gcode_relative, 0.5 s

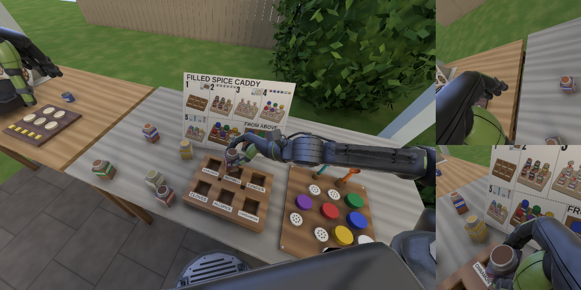R 404 -122 130, 1 71 -71, 100 -2 0, 38, tips 15 20 124, 23 73 125, 7 73 125, -10 43 56, -22 42 51. L 506 302 374, 0 0 -100, -100 0 0, 96, tips 15 12 123, 21 -106 124, 4 -106 125, -13 -107 122, -28 -104 102. Base. Head -11 50. Camera 99 -15 571, 63 -12 -77, -19 -98 0

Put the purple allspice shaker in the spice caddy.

T1 G91 G1 X-1.2 Y28.1 Z-7.4 A0.0 B0.2 C0.9 S23.5
T2 G91 G1 X-0.4 Y0.5 Z0.1
